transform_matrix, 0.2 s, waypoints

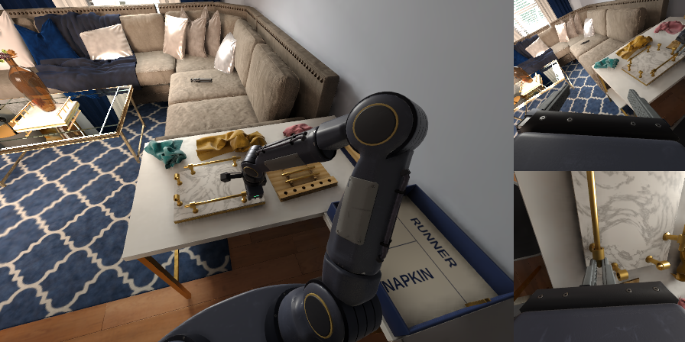R 474 -146 66, 26 3 -96, 96 -8 26, 9. L 377 443 370, 81 -40 -42, -56 -73 -38, 110. Base. Head -19 47. Camera 47 -25 669, 64 -22 -74, -33 -94 0
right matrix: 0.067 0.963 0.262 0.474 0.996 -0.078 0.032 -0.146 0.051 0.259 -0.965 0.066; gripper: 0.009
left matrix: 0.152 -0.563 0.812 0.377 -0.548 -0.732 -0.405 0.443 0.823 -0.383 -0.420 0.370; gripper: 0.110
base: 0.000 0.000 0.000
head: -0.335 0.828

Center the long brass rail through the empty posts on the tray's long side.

right matrix: 0.065 0.962 0.264 0.474 0.996 -0.078 0.039 -0.146 0.058 0.260 -0.964 0.067; gripper: 0.024
left matrix: 0.151 -0.563 0.813 0.377 -0.548 -0.732 -0.405 0.442 0.823 -0.384 -0.419 0.370
